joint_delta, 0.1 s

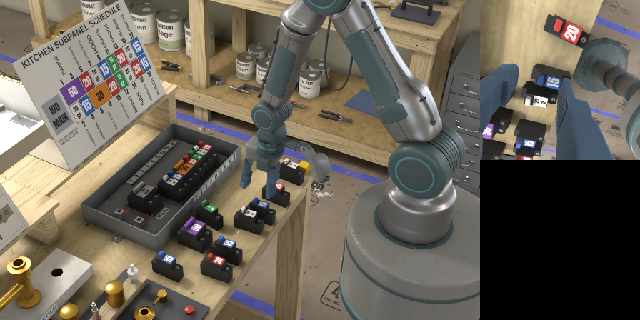R joints 6 32 133 0 14 -98, 413 -43 959, 1 0 -100, -100 -4 -1, 57. Torso joints 312. Base. Camera -151 1102 2065, 39 -68 -62, -87 -49 0

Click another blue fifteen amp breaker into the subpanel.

R497507509506489497500 B500500500
